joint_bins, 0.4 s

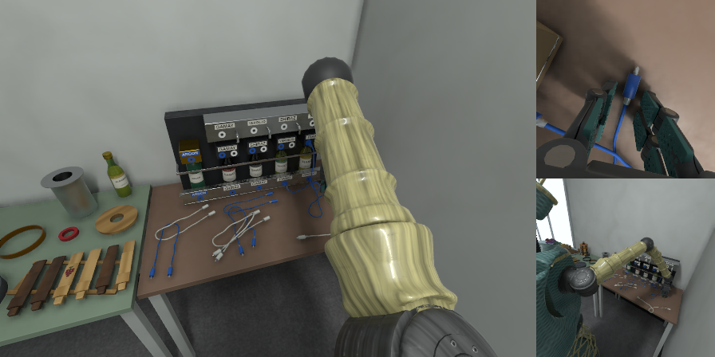R joints 116 36 -35 76 25 -36 33, 582 -867 20, -1 -9 -100, -99 15 0, 34. Torso joints 639. Base. Head -42 37. Camera 115 -59 761, 59 -53 -60, -67 -74 0

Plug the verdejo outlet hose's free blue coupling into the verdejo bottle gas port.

127 127 128 128 128 128 129 54 128 128 128 128 128 128
